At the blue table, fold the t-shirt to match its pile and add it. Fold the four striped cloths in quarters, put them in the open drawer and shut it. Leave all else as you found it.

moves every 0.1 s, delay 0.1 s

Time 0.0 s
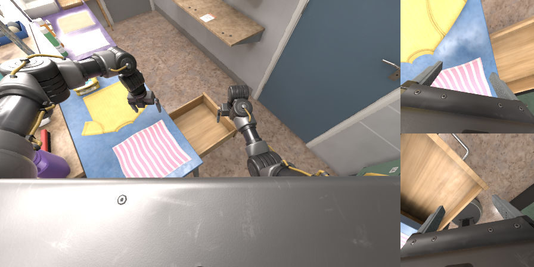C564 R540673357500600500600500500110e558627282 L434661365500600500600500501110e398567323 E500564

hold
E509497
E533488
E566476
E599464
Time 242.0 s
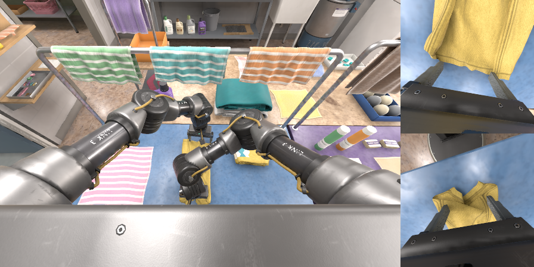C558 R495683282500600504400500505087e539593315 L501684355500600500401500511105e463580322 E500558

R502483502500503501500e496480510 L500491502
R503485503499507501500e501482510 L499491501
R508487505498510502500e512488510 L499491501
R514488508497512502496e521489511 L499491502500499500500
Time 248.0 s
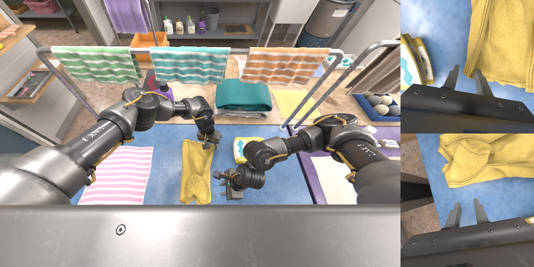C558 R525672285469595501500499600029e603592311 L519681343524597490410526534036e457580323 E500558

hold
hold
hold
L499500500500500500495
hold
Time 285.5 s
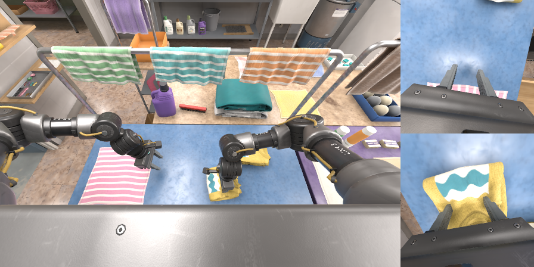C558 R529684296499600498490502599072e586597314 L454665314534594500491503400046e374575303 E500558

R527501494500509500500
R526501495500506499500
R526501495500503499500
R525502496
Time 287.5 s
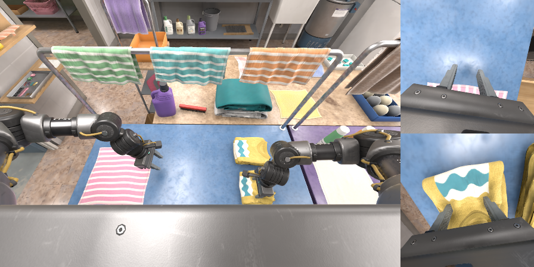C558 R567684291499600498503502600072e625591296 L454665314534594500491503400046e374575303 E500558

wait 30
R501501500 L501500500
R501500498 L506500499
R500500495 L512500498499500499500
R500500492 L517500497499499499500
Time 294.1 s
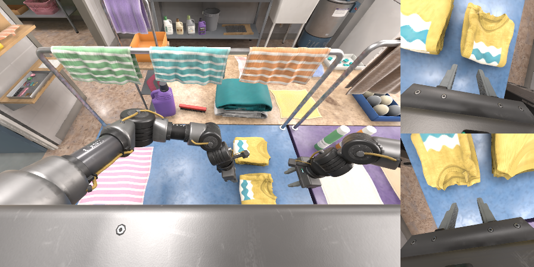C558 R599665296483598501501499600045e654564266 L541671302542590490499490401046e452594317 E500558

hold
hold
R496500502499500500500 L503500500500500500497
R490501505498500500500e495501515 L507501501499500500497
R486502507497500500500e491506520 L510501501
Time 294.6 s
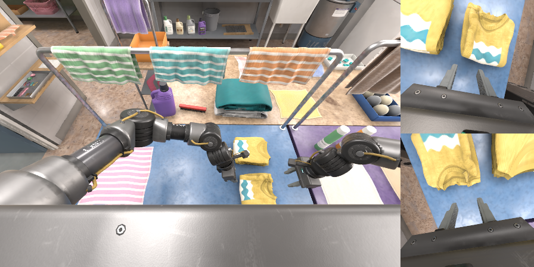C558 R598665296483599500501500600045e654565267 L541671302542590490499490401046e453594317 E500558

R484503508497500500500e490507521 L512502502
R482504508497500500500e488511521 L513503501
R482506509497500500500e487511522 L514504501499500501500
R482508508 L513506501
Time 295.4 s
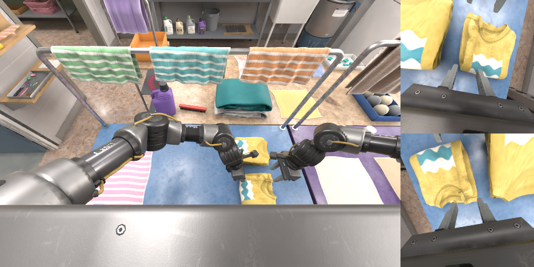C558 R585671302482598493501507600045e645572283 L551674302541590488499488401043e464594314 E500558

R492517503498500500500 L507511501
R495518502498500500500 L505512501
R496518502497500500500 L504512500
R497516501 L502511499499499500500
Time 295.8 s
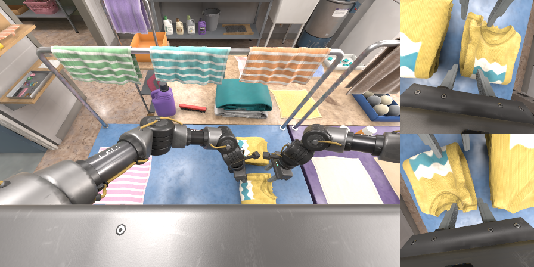C558 R582678304482598489501511599045e640577287 L554679303541590487499487401043e467596311 E500558

R497512501498500500500 L501509500
R499507499
hold
hold
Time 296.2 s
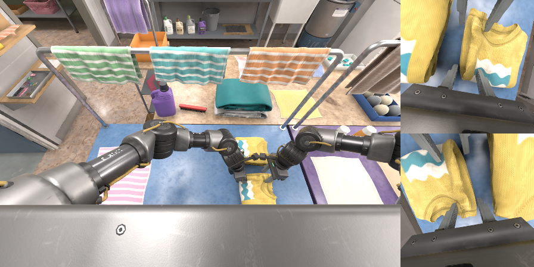C558 R581683304482597486501514599045e638581288 L555683303541590487499486401043e469598309 E500558

hold
hold
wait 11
R500501500 L500502499
R499503501 L501503499
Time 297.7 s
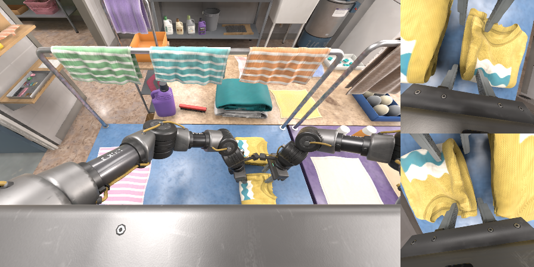C558 R581683304482598487501514599045e638581288 L555683303541590487500486401043e469598309 E500558

R499504500 L501503499
R499503500 L501502500
R500502500 L500502500
L500501500
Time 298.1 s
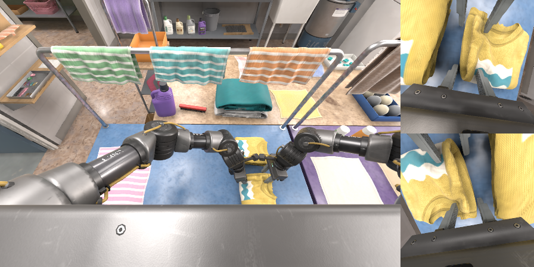C558 R581684304482598487501514599045e637581289 L556684303541590487500486401043e469598308 E500558

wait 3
R500501500 L500501500
R500502500
R499502500
R499502499 L501501500
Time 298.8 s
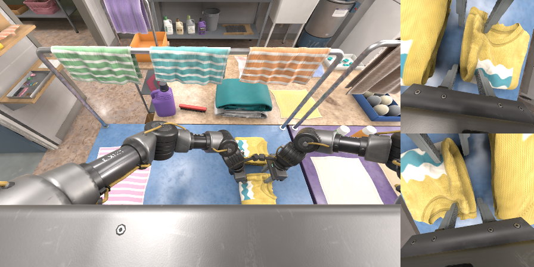C558 R581685304482598487501514599045e637582289 L556684303541590487499486401043e470598308 E500558

R499502499
R500502500500500500496 L500501500500500500495
L500502500
hold
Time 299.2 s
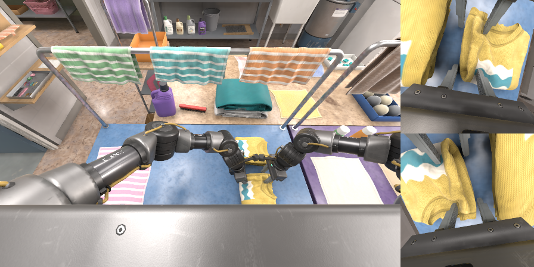C558 R581685304483598487501514599045e637582289 L556684303541590487499486401043e470598308 E500558

R500502499499500500496
hold
hold
hold
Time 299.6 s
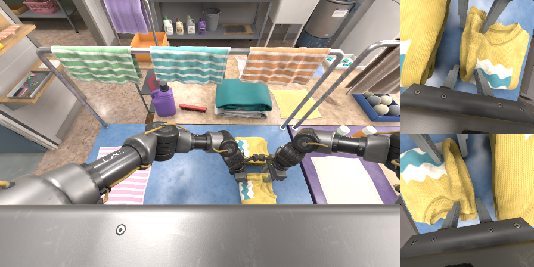C558 R581685304483598486501514599038e637582289 L556685303541590487499486401038e470599308 E500558

L501502500
hold
hold
hold
hold
hold
hold
hold
hold
hold
hold
L500502500
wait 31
R499502499500500500496 L501503500501500501495
L500502500
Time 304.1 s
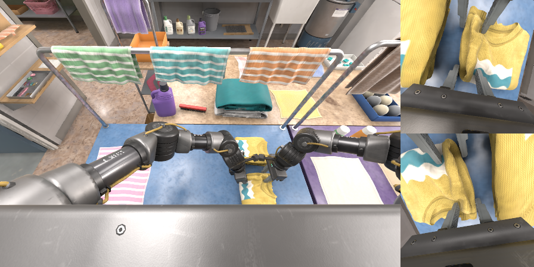C558 R581685304483598486501514599038e637582289 L556685302541590487499486401038e471599308 E500558

L500502500
R500502500500500500497 L500502501500500500497
hold
R500502501
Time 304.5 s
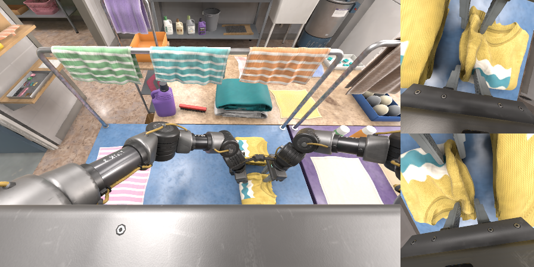C558 R581685304483598486501514599031e637582289 L556685302541590487499486401031e471598308 E500558

R500502501500500501496 L500503502501500500495
hold
R500502501500500500497 L499503501500500500497
hold
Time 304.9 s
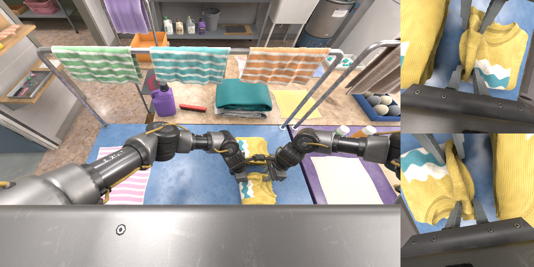C558 R581685304482597486501514599028e637582289 L557685302541590487499486401026e471598308 E500558

R500503501
hold
R500502501501500500496 L499503502501500501495
hold
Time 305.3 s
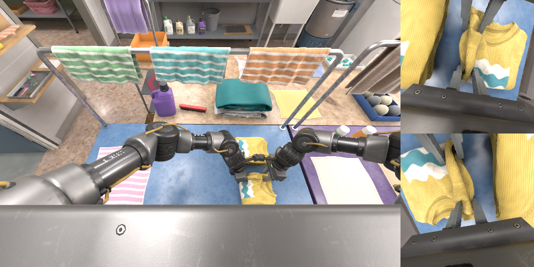C558 R581685304483597486501515599025e637582289 L557685302541590486499485401024e471599308 E500558

R500502501500500500496 L499503502
hold
hold
hold
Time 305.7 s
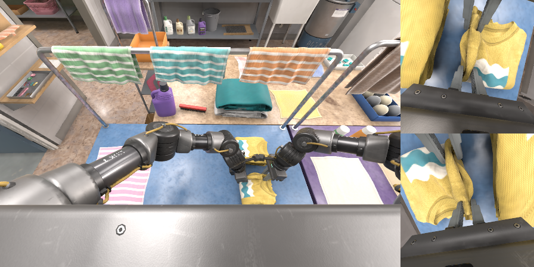C558 R581685304483597486501515599018e637582289 L556684302541590486499486401019e471598308 E500558

R500503501501500500496 L499503502501500500495
hold
R500502501501500500497
L499503501500500501497
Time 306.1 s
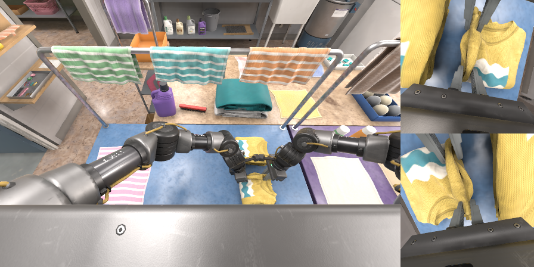C558 R581685304483597486501514599015e637582289 L556684303541590487499486401016e471598308 E500558

R501502501500500500500
hold
R500503501500500500497 L499503502500500500496
R500503501500500500497
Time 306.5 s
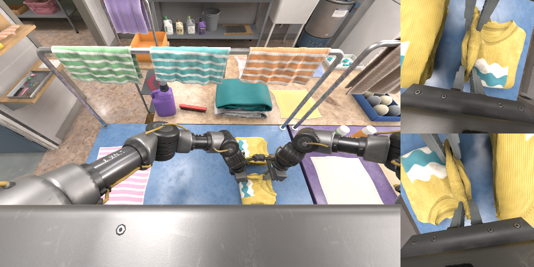C558 R581685304483597486501514599013e637582289 L556684302541590486499486401014e471598308 E500558

R500502501500500500497 L499503502501499500497
hold
R501502501501500500497 L500503501
L500503501500500501500
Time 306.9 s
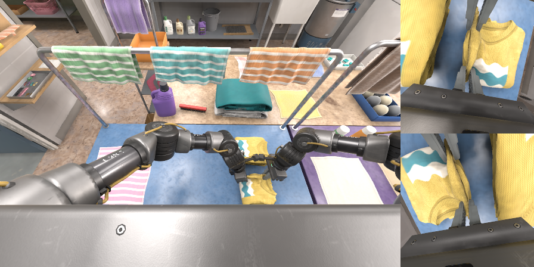C558 R581685304483597486501515599009e637582289 L556684303541590487499486401009e470599308 E500558

R500503500 L500503501500500501497
hold
L499502502
R501502501
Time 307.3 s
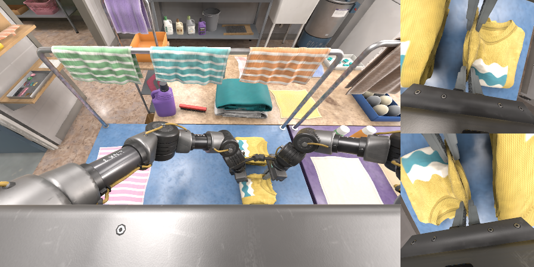C558 R581685304483598487501514599007e637582289 L556684302541590487499486401008e471598308 E500558

L500503501
L500503501
hold
hold
R500499500 L500499501
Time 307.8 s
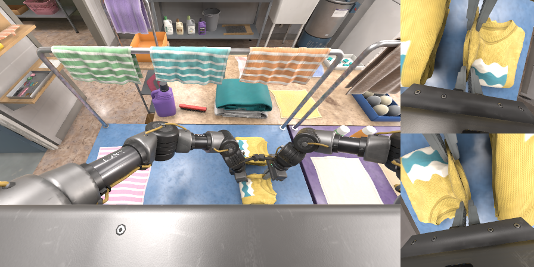C558 R581685304483598487501514599007e637582289 L556684303541590487499486401007e471598308 E500558

R500495500 L499495501
R501492501 L499492502
R500491501 L500491501
R500489501 L500489500501500500500
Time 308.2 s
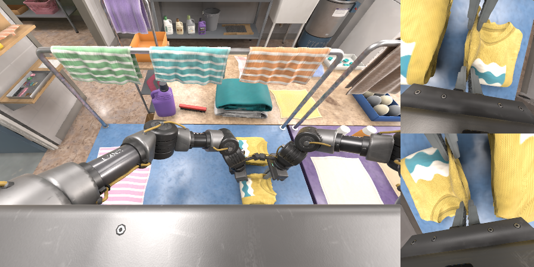C558 R581683304483598487501514599007e637581288 L556682303541590487499486401007e470598309 E500558

R500488501502500500500 L499489501502500500500
R500487501 L499487502503500499500
R499487502502500500500 L499487502503500499500
R499487503503500500500 L500486502
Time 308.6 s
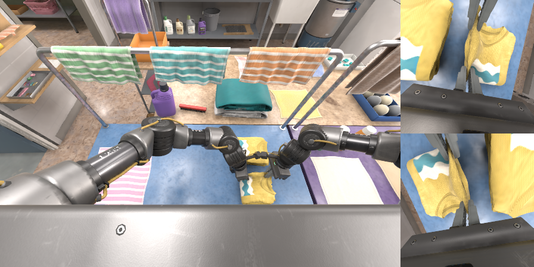C558 R581678304483598488501512599007e639579288 L556677303541590490499489401007e468596311 E500558

R500486503503500500500 L499486503502500500500
R500485503502500500500 L499485504503500500500
R500484504502500500500 L499484505
R500483506502500500500 L500483506502501499500
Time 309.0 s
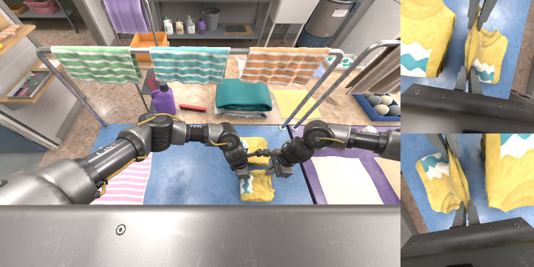C558 R581672306483598492501508600007e641575287 L555671305542591493499493400007e467593313 E500558

R499481509502499500500 L500482508502501499500
R499481511502499500500 L499482510503500500500
R499482512503500500500 L499482512503500500500e499485509
R500486512 L499485513
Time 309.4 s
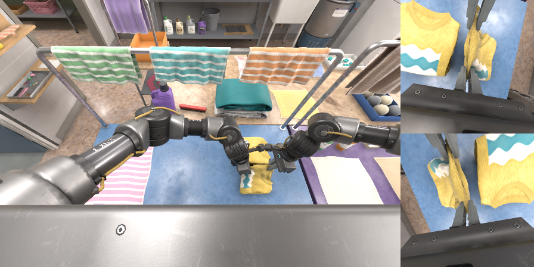C558 R581664309482598495501505600007e642572287 L555664308542591496499496400007e466589316 E500558

R500490514503500500500 L499489514502500499500
R500494516 L500493515503500499500
R500496517503500500500 L499497516503500500500
R499498518 L499498518503500500500
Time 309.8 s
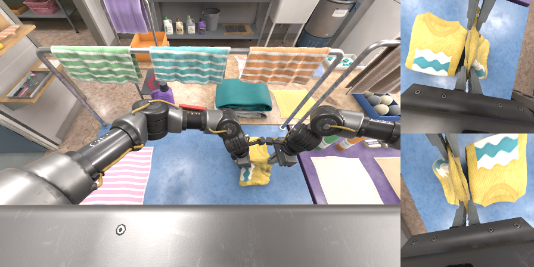C558 R581660316482598499501501600007e642569289 L555659314543590499499499400007e465585319 E500558

R500499519503500500500e495496508 L500499520
R500499521 L500499521502500499500
R500499522503500499500 L500499521503500499500
R499499521503500499500 L499499521503500499500
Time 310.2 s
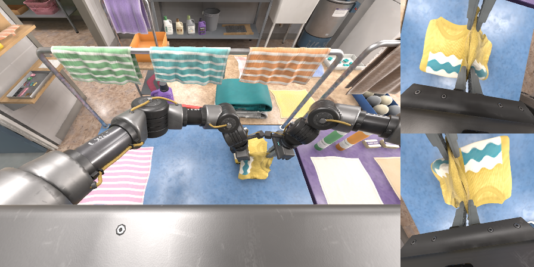C558 R581660324482598502501498600007e640568292 L555659322544590501498502400007e465583319 E500558

R499499520503500500500 L499499521503500500500
R500499520503500500500 L499499520503500500500
R500500518503500500500 L500500517503500500500
R500501517503500500500 L500501517503500499500
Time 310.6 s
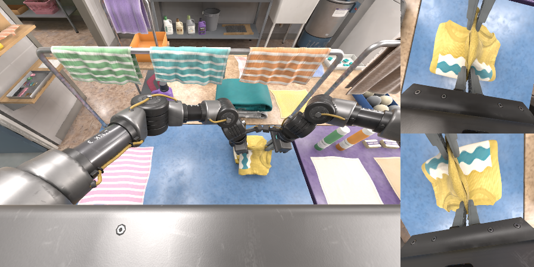C558 R581660332483598506501494600007e638568294 L555659330544590505498506400007e465581320 E500558

R500503516503500500500 L500502516
R499504515 L499504515502500499500
R499505514503500500500 L499505514503500500500
R500506514503500500500 L499506514503500500500
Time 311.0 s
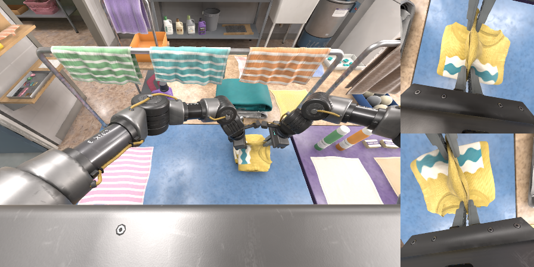C558 R580661338483598509501491600007e636569296 L555660337545589508498509400007e466581320 E500558

R500507512503500500500 L500506513503500500500
R500506511503500500500 L500507511503499499500
R500506510 L500506510503500499500
R500506510 L499506509
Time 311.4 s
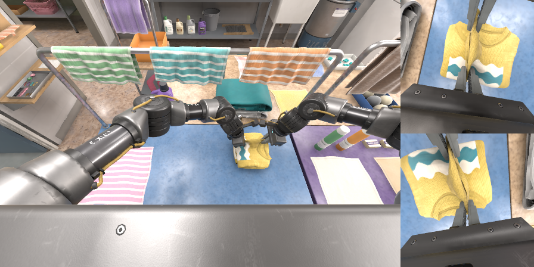C558 R580664343482598513500487599007e635571298 L555663342545588511499513401007e467582319 E500558

R499506509 L500505509
R500505508501500500500 L500505507
R500504506 L500504506
L500502504
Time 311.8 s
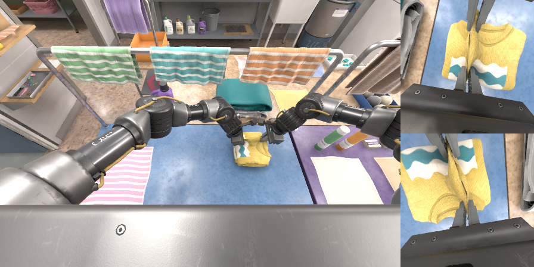C558 R580666347482598513501487599007e633572299 L555665345546588512498514401007e468582319 E500558

hold
R500500500 L499500500
hold
hold
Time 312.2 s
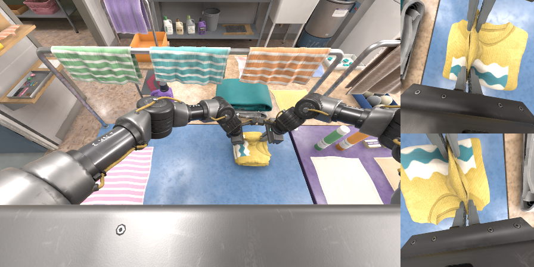C558 R580666348482598514501486599007e632573299 L555666346546588512498514401007e469582318 E500558

hold
R500498500 L500498500
R499495500501500499500 L500496501501500500500
R499493501 L499494502
R500493502501500500500 L499494502501500499500
R500494504501501500500 L500494503e497494503
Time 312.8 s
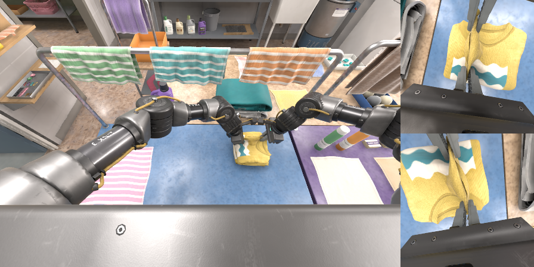C558 R580665348483598514500486599007e633572299 L555664346546588513498515401007e468582319 E500558

R500495504 L500495504501499499500
R500497505501500500500 L500496505
R500498506502500500500 L499498505501500500500
R499498506 L500498506
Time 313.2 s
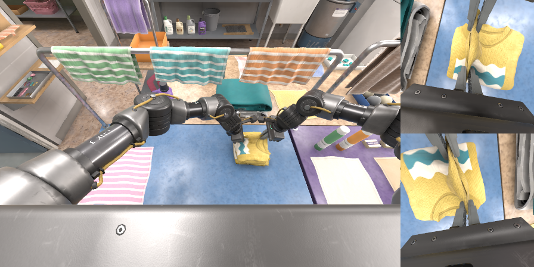C558 R580663349483597515501485599007e633571300 L555662348547587514500516401007e467580320 E500558

R500499505 L500499505501500500500
hold
R500500501
R499499500501500500500
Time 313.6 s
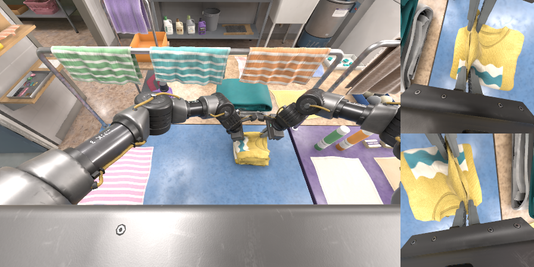C558 R580663351483597517501483599007e632571300 L555662350547587515499517401007e468580320 E500558

hold
R500500500
hold
hold
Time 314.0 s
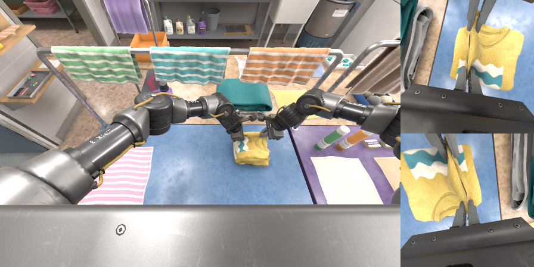C558 R580663352483597518501482598007e632571300 L555662350547587515499517401007e468580320 E500558

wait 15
R500500502 L500500503501500499500
R500500505 L500500506502500499500
R500500507 L499500508502500499500
R499501508501500500500 L499501508502501499500
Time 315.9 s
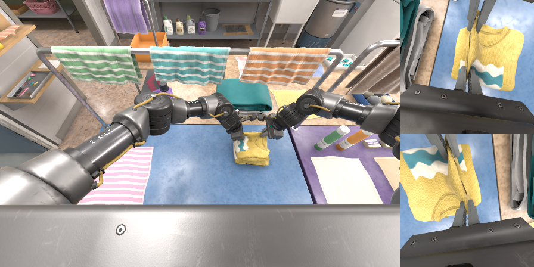C558 R580663352483597517501483598007e632571301 L555662351547587516499518402007e468580320 E500558

R500502508 L499502509502501499500
R500502508 L500502508501500498500
R500503508501500500500 L500502507501500498500
R500504507 L500504507502500499500
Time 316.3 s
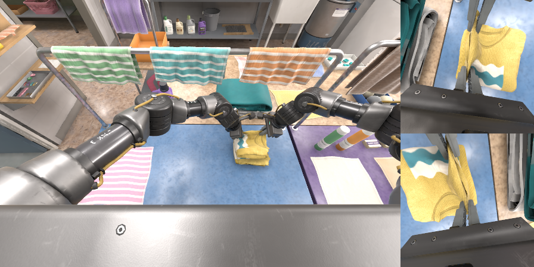C558 R580663356483597518501482598007e630572302 L555663354549585517499520402007e468581320 E500558

R500506506 L500506506502500499500
R500507505501500499500 L500507505502500499500
R500508504 L500507504502501499500
R500508503502500500500 L500507504
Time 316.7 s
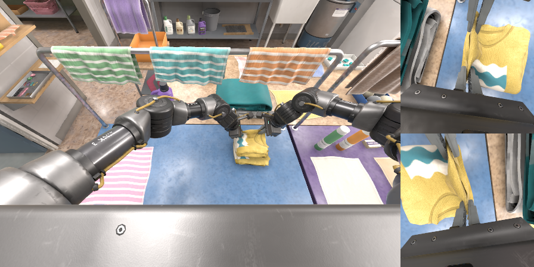C558 R580666358483597519501481598007e629573303 L555665357550584519499522402007e468582319 E500558

R500508502 L500507502502500499500
R500506501 L500507501
R500504500e499498502 L500505500501500499500
Re499498502
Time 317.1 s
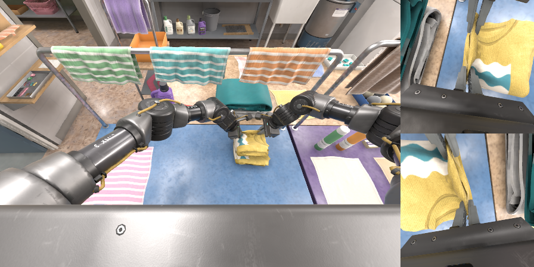C558 R580669360483596521501479598007e628575303 L555668358551583520499524403007e469584318 E500558

hold
hold
hold
hold
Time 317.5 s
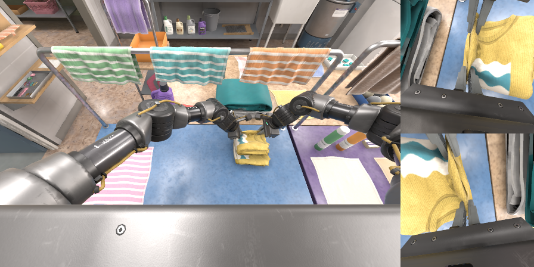C558 R580669360483596521501479598007e628574303 L555668358552583521499525403007e469585317 E500558

hold
R500501500
hold
hold
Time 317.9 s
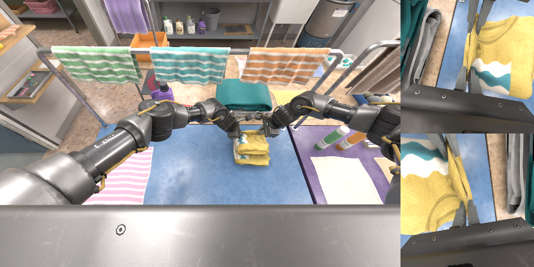C558 R580669360483596521501479598007e628574303 L555668358552583521499525403007e469585317 E500558

hold
hold
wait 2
R500499498 L500499498
R500497496 L500497497
